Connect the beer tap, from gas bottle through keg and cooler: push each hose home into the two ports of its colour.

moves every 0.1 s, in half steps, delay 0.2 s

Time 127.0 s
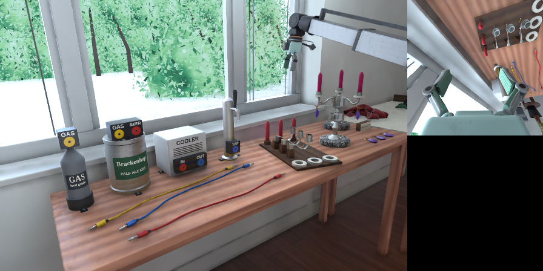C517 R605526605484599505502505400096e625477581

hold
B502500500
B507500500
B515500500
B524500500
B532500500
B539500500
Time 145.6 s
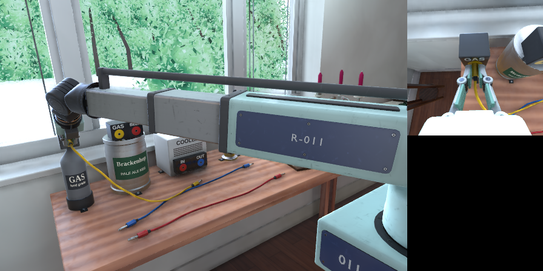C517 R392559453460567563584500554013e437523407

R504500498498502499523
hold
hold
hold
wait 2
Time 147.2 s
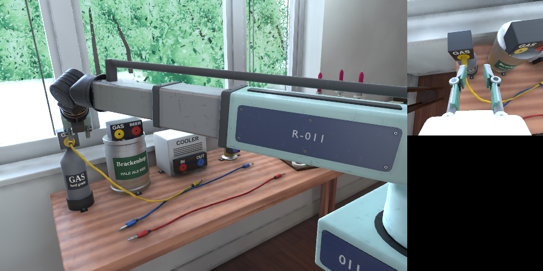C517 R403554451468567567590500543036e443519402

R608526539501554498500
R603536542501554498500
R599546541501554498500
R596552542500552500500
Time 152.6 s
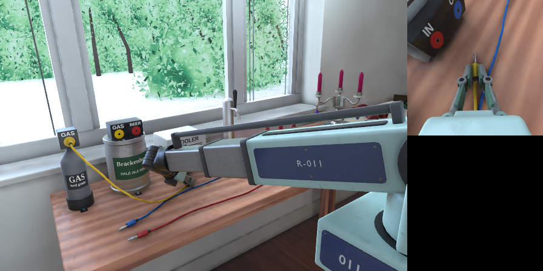C517 R479618489539568563585500447013e474573436

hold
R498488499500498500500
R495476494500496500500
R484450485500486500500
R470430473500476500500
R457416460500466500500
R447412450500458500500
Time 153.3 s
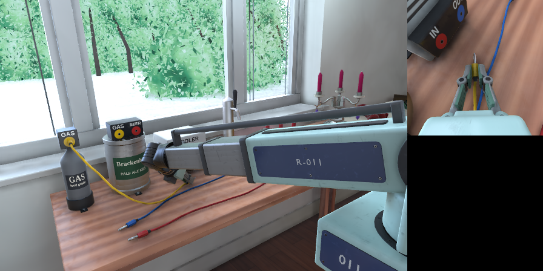C517 R478613488536568564587500450014e475570435

R442412444500452500500
R439416442501450498500
R440420440502448501500
R438424439502448501500
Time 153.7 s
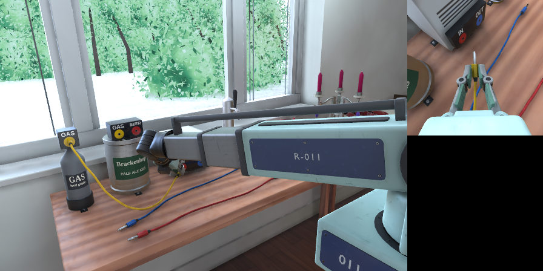C517 R470600480522568570596500471013e476559426

R438426439502448501500
R438426439500450500500
R437426440500450500500
R436426442500450500500
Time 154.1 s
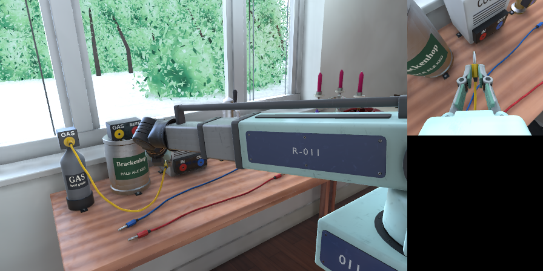C517 R461588471502568574600500497013e479549415

R435428446500448500500
R433428450500448500500
R431430458500450500500
R430432470502452501500
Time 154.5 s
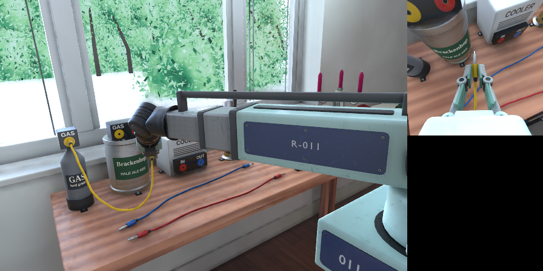C517 R451577462483568571597499524013e480539407

R434444488502460501500
R440454503502468501500
R455470514500480500500
R467482518500488500500
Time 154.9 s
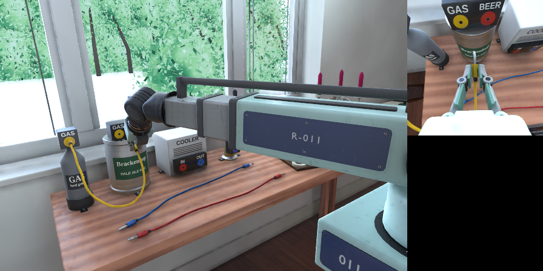C517 R440567458466568565588499547013e480530406

R480490517
R486496515
R492498511
R494500508
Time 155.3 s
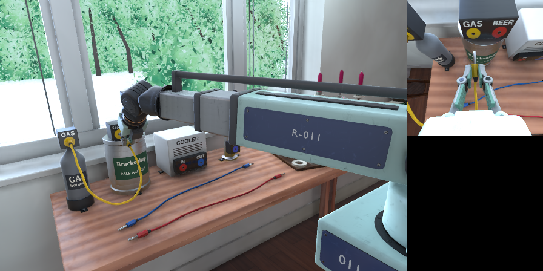C517 R435564460461568563585499553013e477527409

R496500505
hold
hold
hold
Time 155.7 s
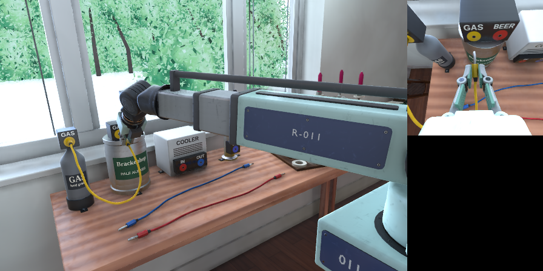C517 R434564461461568563585499553013e476527411

R495496506496500499500
R490492513492500497500
R485486524485498494500
R481486528482498491500
R479486532483498490500
R480490530486498492500
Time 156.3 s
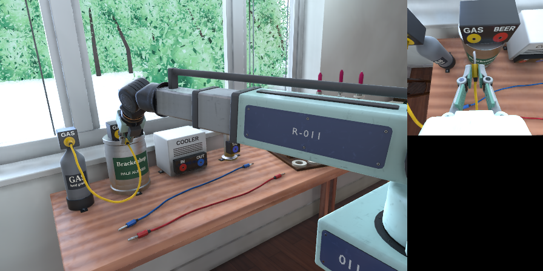C517 R433563463462570561585500553013e474525414

R483494530
R484498528
R483500530
R480500530500502500500
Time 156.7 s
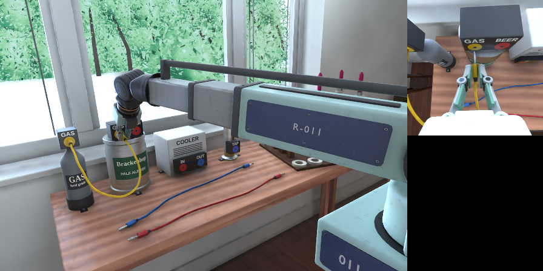C517 R430561468465576554584500554013e469520421

R476500535503502502500
R471502546
R464502555
R466506552508500503500
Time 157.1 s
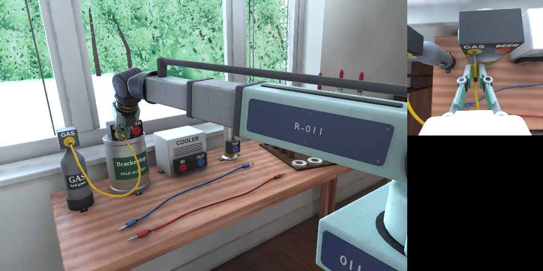C517 R429561470466578552584501554013e467520425

R474504541
R476506539
R474506538508500506500
R480506530
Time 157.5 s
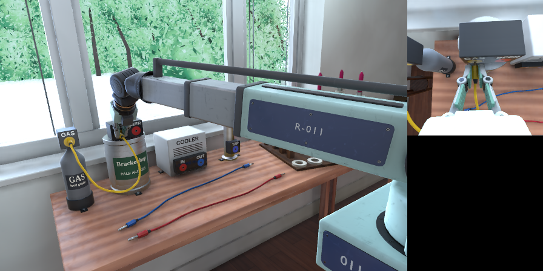C517 R426561475466577553585500553013e464520429

hold
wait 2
R487504520505500504500
R490504513503500502500
R495502506502500501500
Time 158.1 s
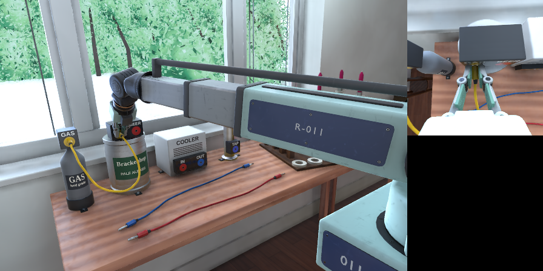C517 R425561476466577554585500553013e463520430

R499500502500500500510
R500500500500500500509
hold
hold
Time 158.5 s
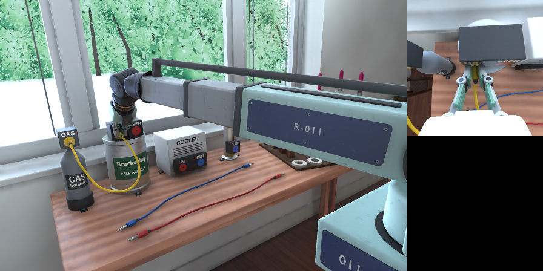C517 R425561476466577554585500553020e463520430

R501502498
R510506483506500505500
R522510467511500508500
R532514451517500510500
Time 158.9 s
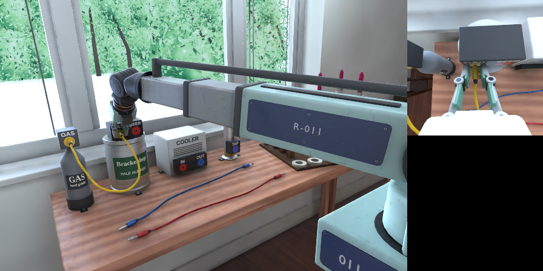C517 R425561476466577554585500553022e463520430

R535514446519500512500
R526512459
hold
R504502491503500502500
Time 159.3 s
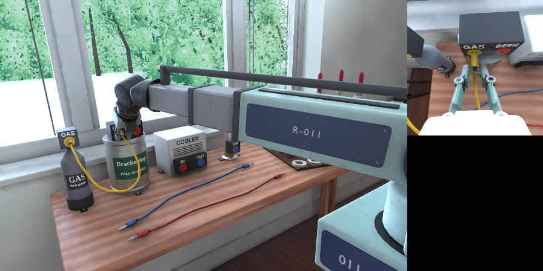C517 R429563469462570560585500553022e469524421

R501500498502500501487
hold
hold
R500500500
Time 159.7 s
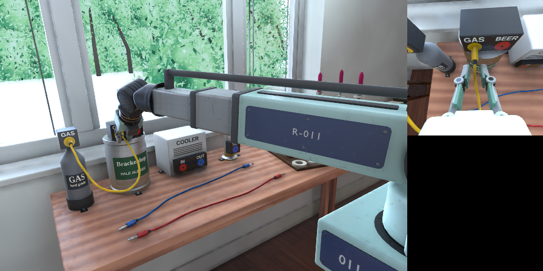C517 R430563467461568562584501553021e472526417

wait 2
R495502506
R492502514
R486504522502500501500
R484504528
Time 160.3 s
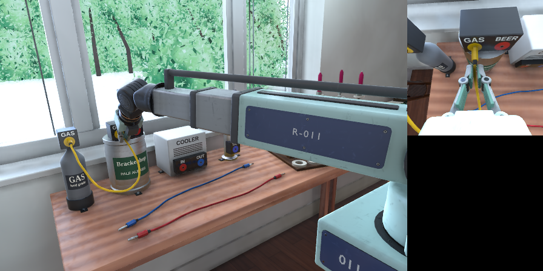C517 R430563468461568562585500553008e472526417

R482504531
R478506536502500501500
R474506538503500502497
R474506538503500502508
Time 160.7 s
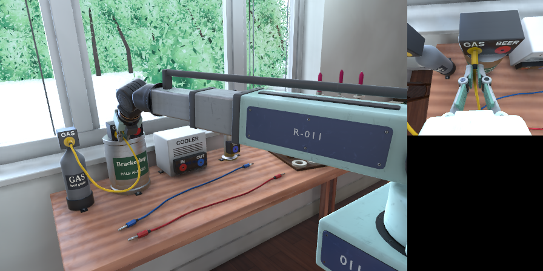C517 R429564470460568562585501553009e471527419

R474508538
hold
hold
hold
hold
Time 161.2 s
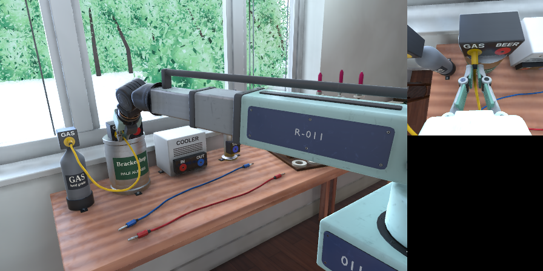C517 R428563470461568562585501553009e470527420

R482506524502500501504
R490504513502500501490
R496502505500500500500
R501500498
R502500497
hold
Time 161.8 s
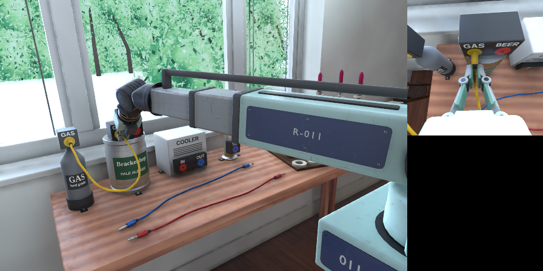C517 R429563470460568562585501553008e470526420

hold
R502500497498500499528
hold
hold
hold
